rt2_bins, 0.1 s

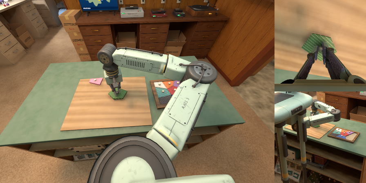R 644 80 49, 0 0 -100, -21 98 0, 13. Base. Head -5 51. Camera 232 -7 542, 63 -6 -78, -9 -100 0

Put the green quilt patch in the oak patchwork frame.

0 128 128 134 128 128 128 232 128 128 128 128 128
